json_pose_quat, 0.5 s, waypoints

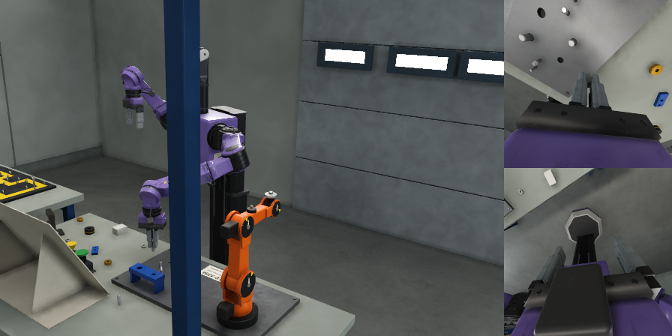R 341 -110 440, 0 0 -100, 0 -100 0, 94. L 522 371 87, 0 0 -100, 73 -68 0, 10. Base. Camera 1290 1849 925, -61 -73 -31, -77 64 3
{"right": {"position": [0.341, -0.110, 0.440], "rotation": [0.000, -1.000, 0.000, 0.000], "gripper": 0.094}, "left": {"position": [0.522, 0.371, 0.087], "rotation": [0.002, 0.917, 0.398, 0.002], "gripper": 0.010}, "base": [0.000, 0.000, 0.000]}

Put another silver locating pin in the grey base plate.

{"right": {"position": [0.341, -0.111, 0.440]}, "left": {"position": [0.478, 0.420, 0.055], "rotation": [0.001, 0.920, 0.393, 0.002], "gripper": 0.000}}
